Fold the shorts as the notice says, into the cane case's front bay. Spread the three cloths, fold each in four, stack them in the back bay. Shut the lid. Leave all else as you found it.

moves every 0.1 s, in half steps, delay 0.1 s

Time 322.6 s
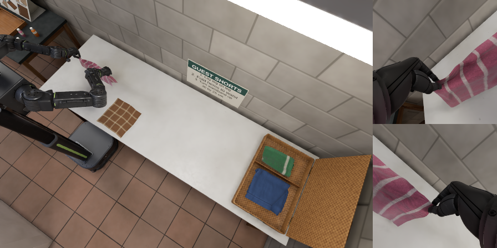C570 R359846477507599512552486584000t512532605i514543605m506537553r492536547l482535543e377777390 L295846517507599512448514416000t512469605i514458605m505463553r492464547l482465543e206786495

R499500497
hold
hold
hold
hold
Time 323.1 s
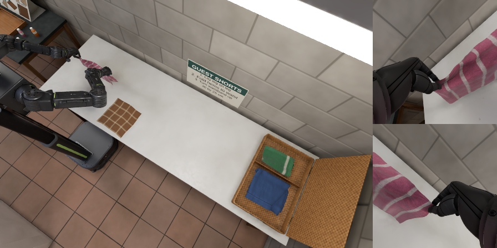C570 R359846477507599512552486584000t512532605i514543605m506537553r492536547l482535543e377777390 L295846517507599512448514416000t512469605i514458605m505463553r492464547l482465543e206786495

hold
hold
hold
hold
hold
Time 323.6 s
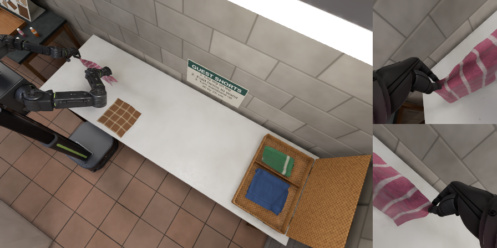C570 R359846477507599512552486584000t512532605i514543605m506537553r492536547l482535543e377777390 L295846517507599512448514416000t512469605i514458605m505463553r492464547l482465543e206786495

hold
hold
hold
hold
hold
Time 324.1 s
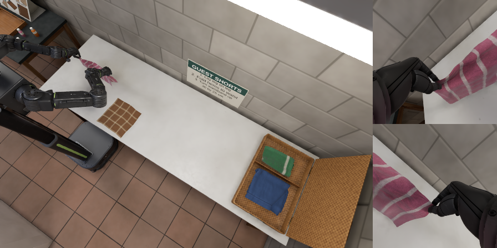C570 R359846477507599512552486584000t512532605i514543605m506537553r492536547l482535543e377777390 L295846517507599512448514416000t512469605i514458605m505463553r492464547l482465543e206786495

hold
hold
hold
hold
R499510493 L492510494503500499500
R498522486503500499500 L487522489
